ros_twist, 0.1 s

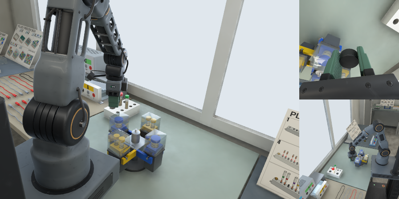R 407 70 188, 1 1 -100, 91 42 1, 34. Base. Camera -266 -369 591, 83 35 -43, 43 -90 9

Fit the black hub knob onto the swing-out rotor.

twist: {linear: {x: -0.097, y: -0.196, z: 0.015}, angular: {x: 0.04, y: -0.02, z: 0.99}}
gripper: {position: 0.024}
cmd_vel: {linear: {x: 0.000, y: 0.000}, angular: {z: 0.00}}
